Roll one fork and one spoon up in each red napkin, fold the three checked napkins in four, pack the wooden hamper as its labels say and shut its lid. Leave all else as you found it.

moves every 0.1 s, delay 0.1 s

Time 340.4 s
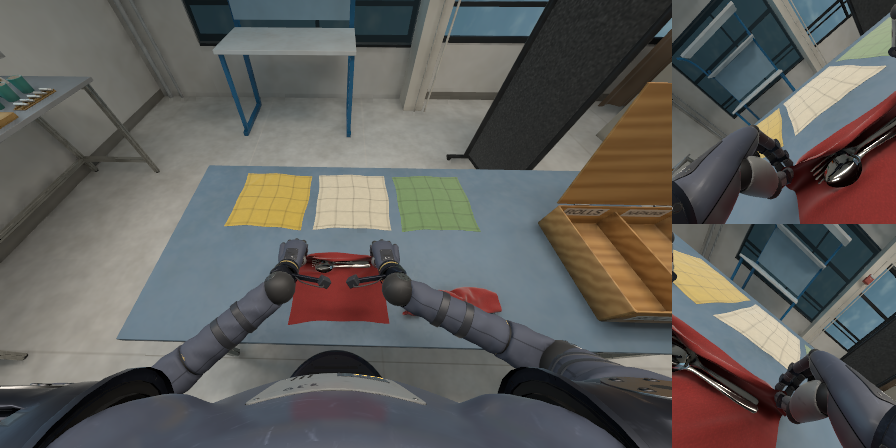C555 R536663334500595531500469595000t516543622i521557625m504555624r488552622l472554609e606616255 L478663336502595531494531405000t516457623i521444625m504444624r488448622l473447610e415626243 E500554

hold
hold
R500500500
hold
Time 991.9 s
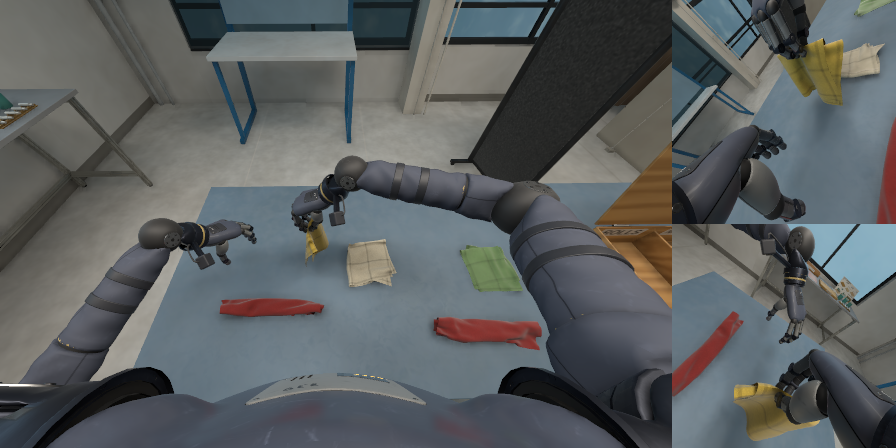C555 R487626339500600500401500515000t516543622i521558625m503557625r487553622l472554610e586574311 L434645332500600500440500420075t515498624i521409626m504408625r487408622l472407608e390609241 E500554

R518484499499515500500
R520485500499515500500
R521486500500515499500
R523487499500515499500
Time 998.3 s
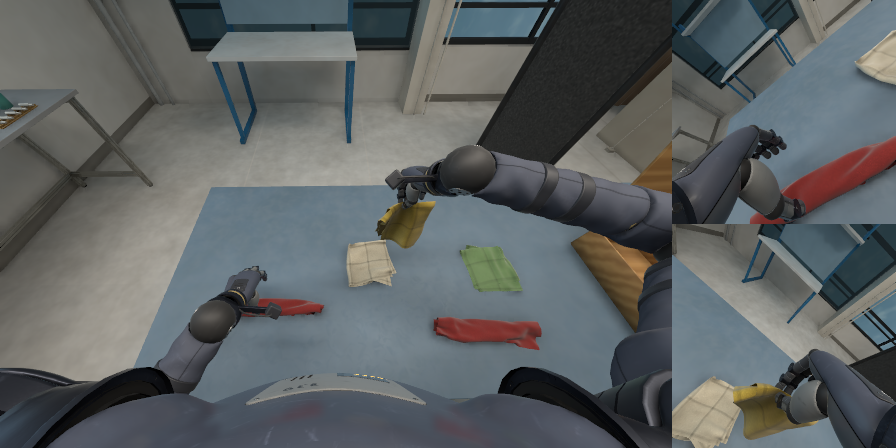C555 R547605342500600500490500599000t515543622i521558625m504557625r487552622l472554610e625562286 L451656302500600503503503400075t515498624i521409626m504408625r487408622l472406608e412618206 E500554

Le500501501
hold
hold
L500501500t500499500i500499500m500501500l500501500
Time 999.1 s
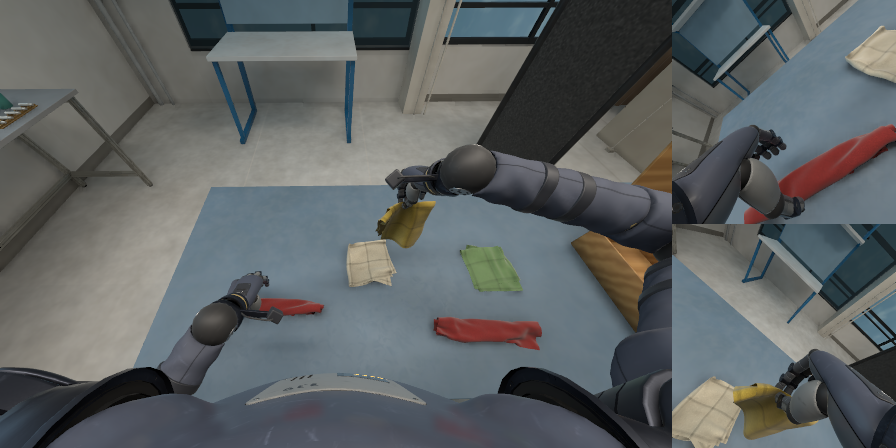C555 R547605342500600500490500599000t515543622i521558625m504557625r487552622l472554610e625562286 L452659300500600500501500400070t515494625i521409626m504409625r487410622l472408608e413618205 E500554

L503516499t500500499i500502500m500503500
L502517499t500499500
L502517499i500503500m500502500
L502517499501500500500t500496500i500500499
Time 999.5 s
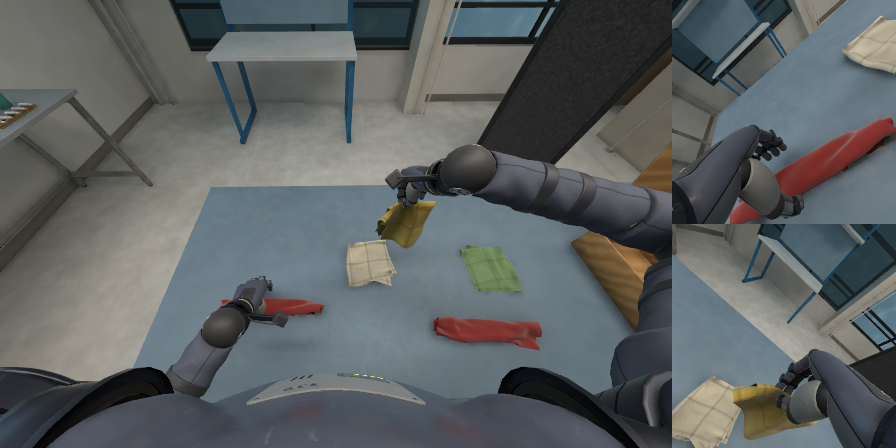C555 R547605342500600500490500599000t515543622i521558625m504557625r487552622l472554610e625562286 L454665299500600500502500400067t515493624i521411626m504412625r487412622l472411609e415618204 E500554

L501517499t500492500i500501500m500501500
L501515499t500499500
L500513500t500504500i500502500
L500510500
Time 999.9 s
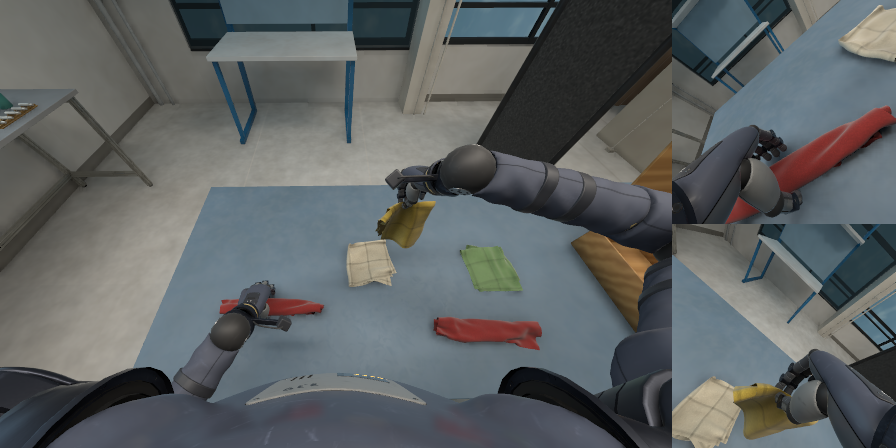C555 R547605342500600500490500599000t515543622i521558625m504557625r487552622l472554610e625562286 L454672299500600501502501400062t515489625i521412626m504413625r487412622l472411609e417618203 E500554

L500506500
hold
hold
Lt500499500i500501500m500501500l500501500
Lt500497500i500502500r500505500l500504500
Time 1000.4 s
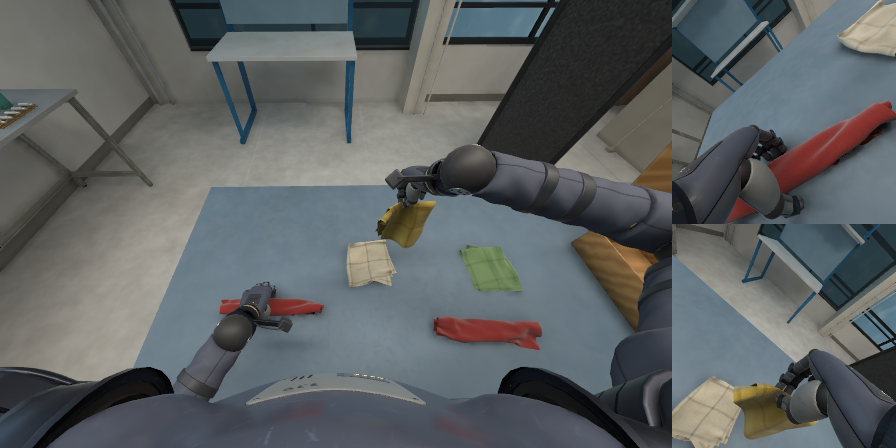C555 R547605342500600500490500599000t515543622i521558625m504557625r487552622l472554610e625562286 L454674299500600501502501400065t515493624i521413625m504413625r487412622l472411609e418619203 E500554

Lt501489500i500506500m500503500r500507500l500506500
Lt501482499i500509500m500505500
Lt501480498i500510499m500506499r500505500l500504500
Lt501483497i500510499m500508499r500507500l500506500
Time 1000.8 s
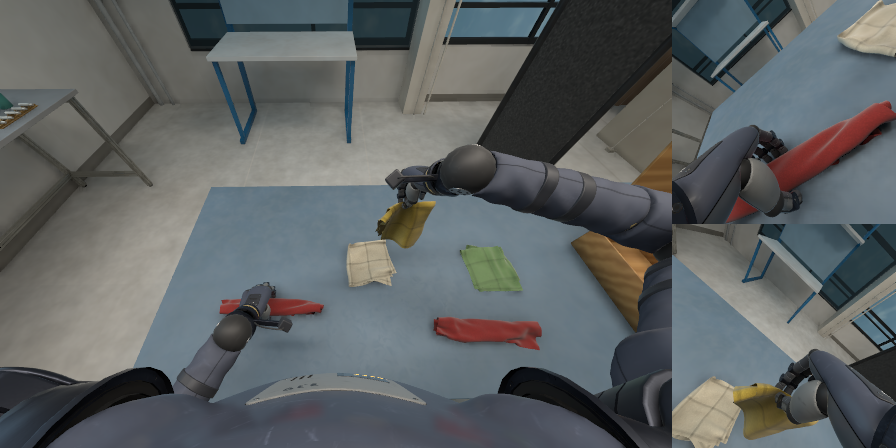C555 R547605342500600500490500599000t515543622i521558625m504557625r487552622l472554610e625562286 L454674299500600501502501400056t515488625i521418625m504415625r487417622l472416609e418619203 E500554

Lt501488497i500510499m500509499r500509500l500508500
Lt500491498i500509499m500509499r500508500l500508500
L500500500501500500500t500493498i500507499m500507499r500507500l500507500
Lt500494499i500506499m500506500r500506500l500506500
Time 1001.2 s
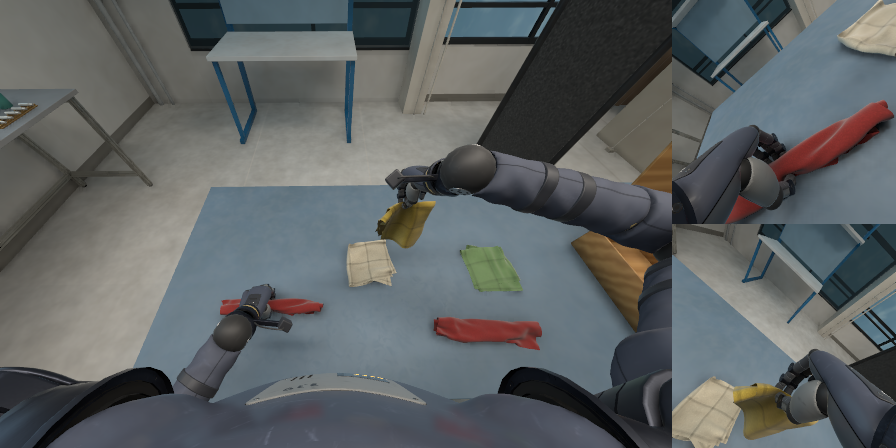C555 R547605342500600500490500599000t515543622i521558625m504557625r487552622l472554610e625562286 L454675299500600501502501400022t516466621i521432624m504427624r487427622l472425609e418619203 E500554

Lt500495499i500505499m500505500r500505499l500505500
Lt500495499i500504499m500504500r500505499l501504500
L500500500501500500500t500495499i500504500m500504500r500504500l501504500
Lt500495499i500505500m500503500r500504500l500504500
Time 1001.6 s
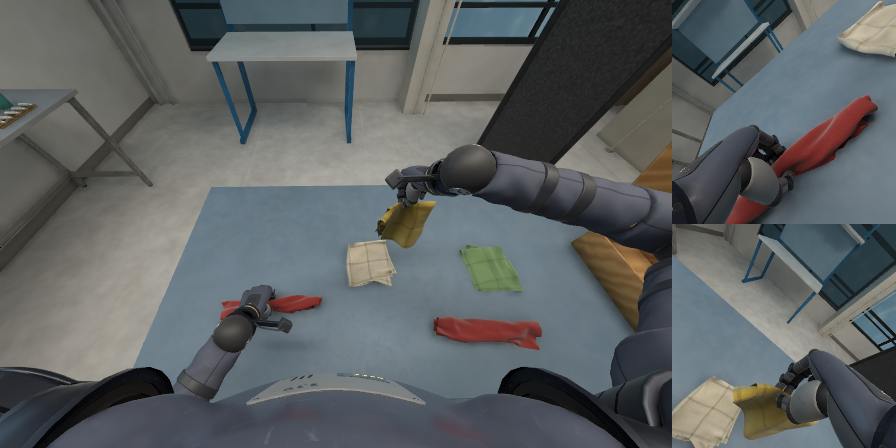C555 R547605342500600500490500599000t515543622i521558625m504557625r487552622l472554610e625562286 L454675299500600502502502400011t517461620i521438623m504434624r487434622l472432609e418618202 E500554

Lt500495499m500503500r500504500
Lt500495499i500505499m500503500r500504500l500503500
Lt500495499i500505499m500503500r500504500l500503500
Lt500494499m500503500l500503500
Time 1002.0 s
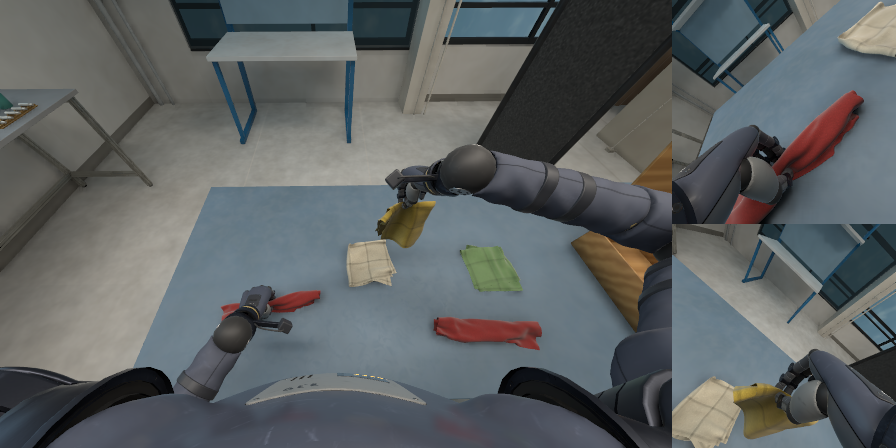C555 R547605342500600500490500599000t515543622i521558625m504557625r487552622l472554610e625562286 L454675299500600503502503400004t516458620i521440624m504438624r487438622l472436609e418618202 E500554

Lt500494498i500506498m500503499r500504499l500503500
Lt500493498m500503499
Li500507498r500503500l500502500
hold
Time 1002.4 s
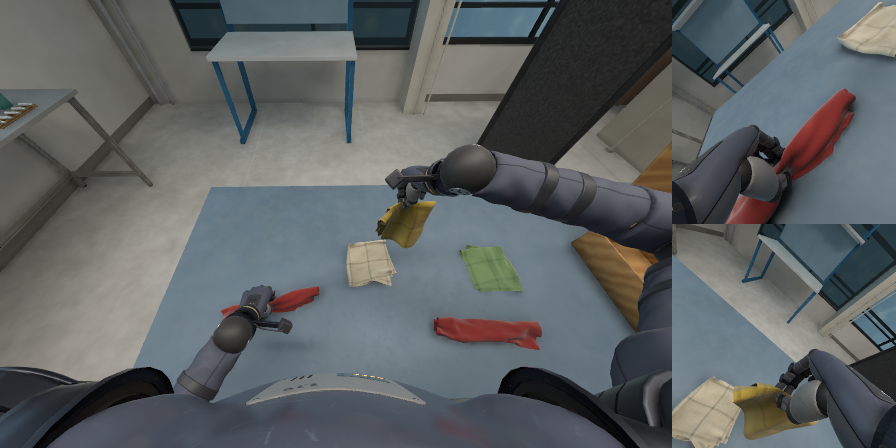C555 R547605342500600500490500599000t515543622i521558625m504557625r487552622l472554610e625562286 L454675299500600503502503400002t516457621i521441624m504440624r487441622l472440609e418618202 E500554

Lt500493497m500503500r500502500l500502500
Li499508498r500502499
Lt500492497
Lm500503499r501502500
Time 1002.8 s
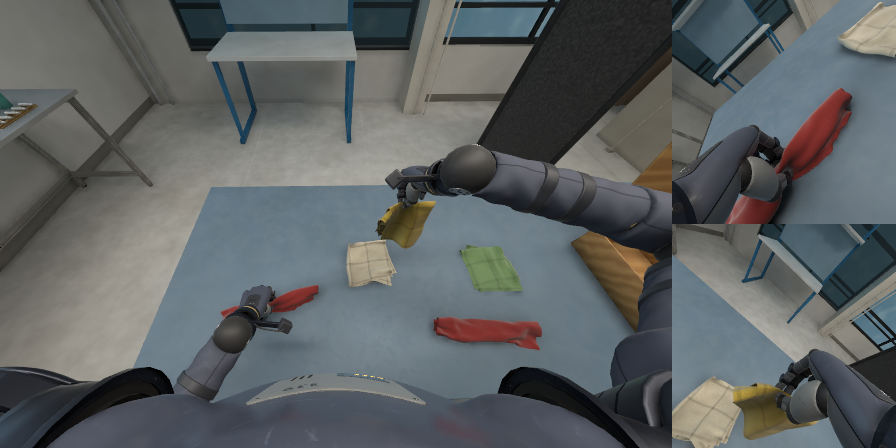C555 R547605342500600500490500599000t515543622i521558625m504557625r487552622l472554610e625562286 L454674299500600503502503400001t516457621i521442624m504441624r487443622l472442609e418618202 E500554

L500498500t501491497i500508497r501502500l500501500
L500495500m500503499
L500492501499500500500i500509497r500502499
L500490501t500490496
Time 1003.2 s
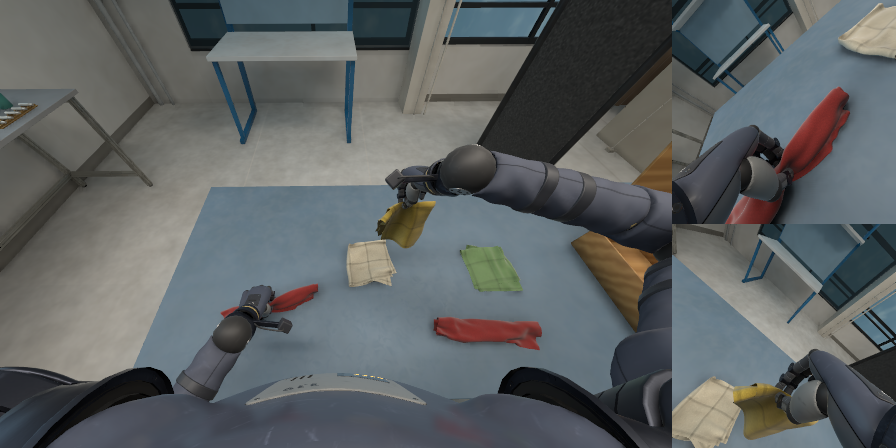C555 R547605342500600500490500599000t515543622i521558625m504557625r487552622l472554610e625562286 L454674299500600503502503400001t517458622i521442625m504442624r488444622l472443609e418618202 E500554

L500489501r500502500l500501500
L500489501499500500500m501503499
L500488501
L499488501499500500500
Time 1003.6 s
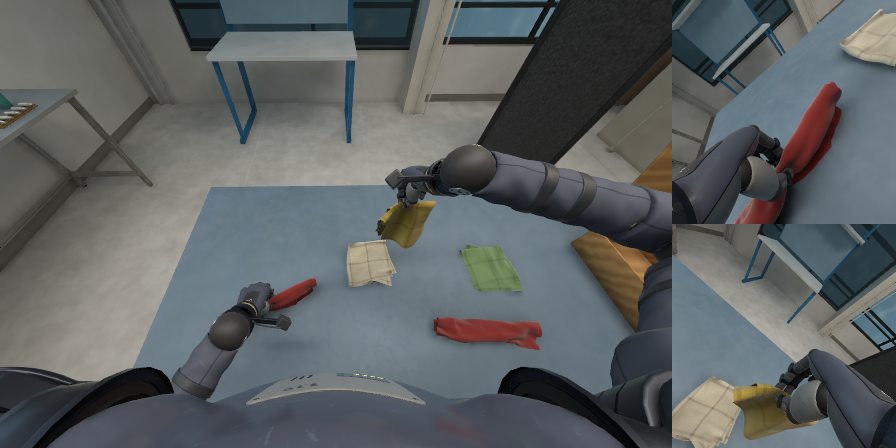C555 R547605342500600500490500599000t515543622i521558625m504557625r487552622l472554610e625562286 L454669300500600501502501400001t517458622i521442625m504442624r488445622l472444609e417618203 E500554

L500490501499500500500t500489496
L500492501
L500494501m500504499
Lr500502499
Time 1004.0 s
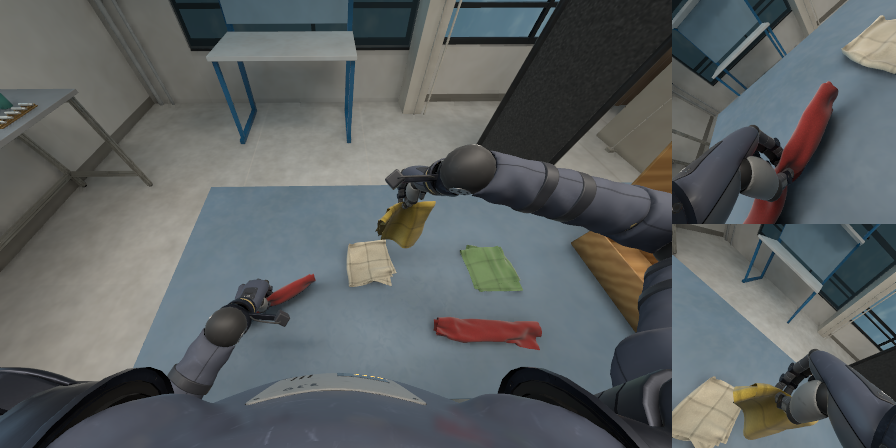C555 R547605342500600500490500599000t515543622i521558625m504557625r487552622l472554610e625562286 L454665300500600500502500400001t517458622i521442625m505442625r488445622l472444609e416619204 E500554

Li499510497
Lm500504498l501501500
hold
Lt500488495r500502500
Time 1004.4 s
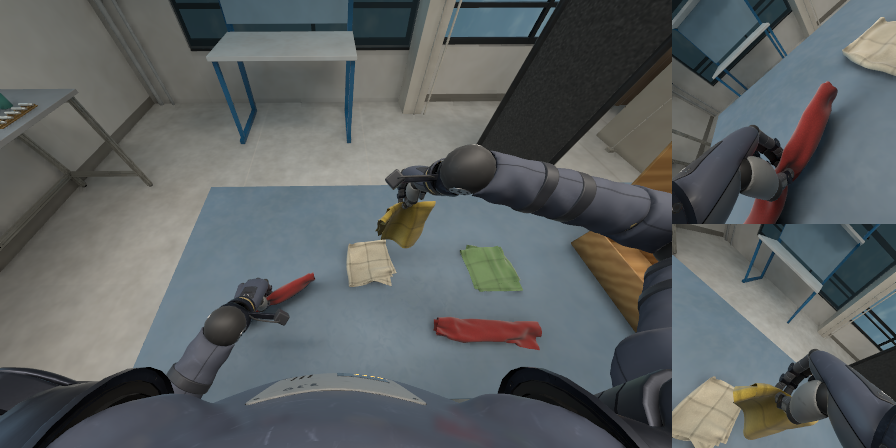C555 R547605342500600500490500599000t515543622i521558625m504557625r487552622l472554610e625562286 L454664300500600500502500400000t517458622i521442625m504443625r487446622l472445609e416619205 E500554

hold
hold
hold
hold
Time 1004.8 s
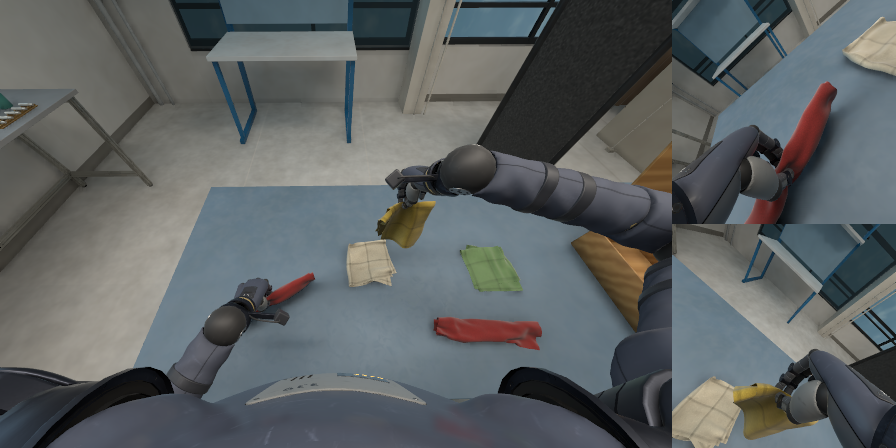C555 R547605342500600500490500599000t515543622i521558625m504557625r487552622l472554610e625562286 L454664300500600500502500400000t516458622i521442625m504443625r487446622l473445609e416619205 E500554

hold
hold
hold
L499491503499503501500
L499482506499505503500t501487495i499511496m500504498
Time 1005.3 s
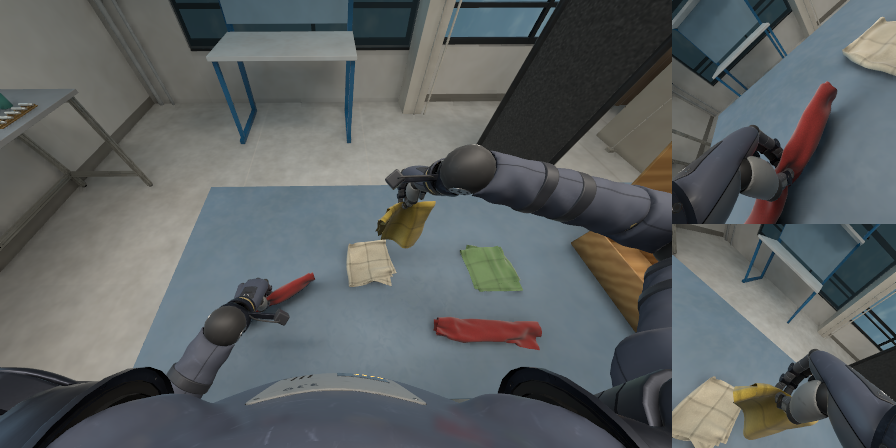C555 R547605342500600500490500599000t515543622i521558625m504557625r487552622l472554610e625562286 L454664300500600500502500400000t516458622i521442625m504443625r487447622l473445609e416619205 E500554

L498477508499507503500
L498476509498508503500e484501524
L498475510498508504500t501486495e484501528
L498476510498509504500l500501500e487502528
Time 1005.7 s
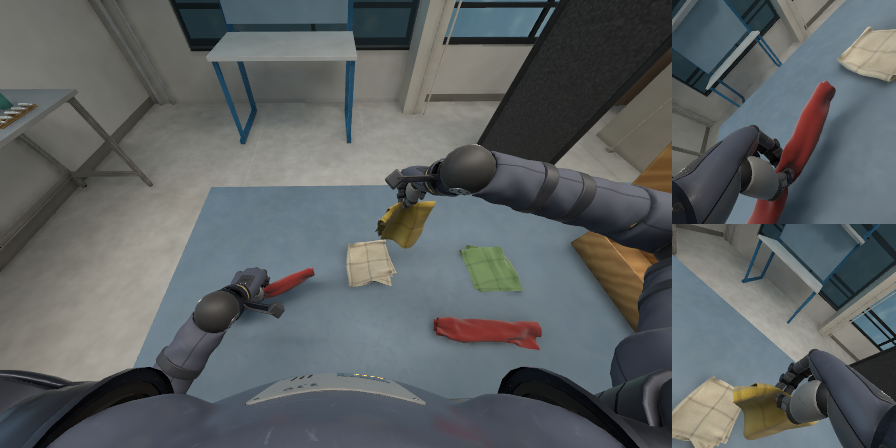C555 R547605342500600500490500599000t515543622i521558625m504557625r487552622l472554610e625562286 L453656303496600498493498400000t517458622i521442625m504443625r487447622l473445609e411619212 E500554

L498478510498510504500e487500526
L497480511499511503500m500505498r500502499e485498525
L497482511500511501500i500512496e483495523
L496483511500512500500e483493521
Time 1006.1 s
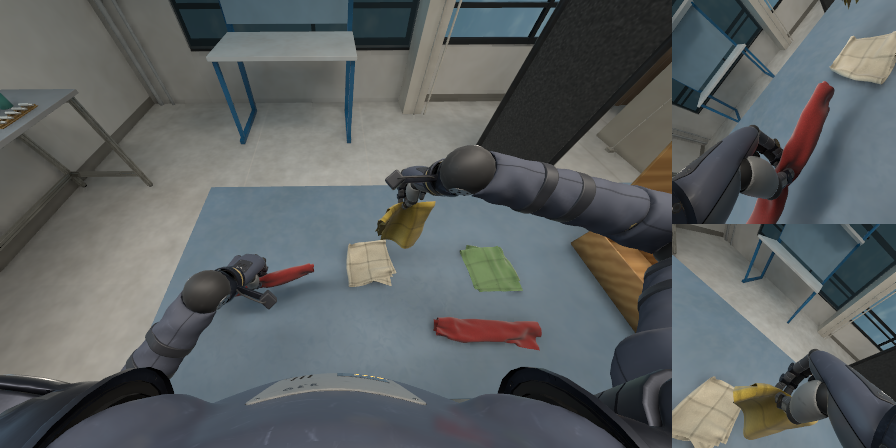C555 R547605342500600500490500599000t515543622i521558625m504557625r487552622l472554610e625562286 L452646308489599498476495403000t517458623i521442625m504443625r487447622l473446609e405619224 E500554

L496483512500513500500e483490520
L496484512500513500500t500485494l500501500e483489520
L496485511500514500500
L496486512500514499500
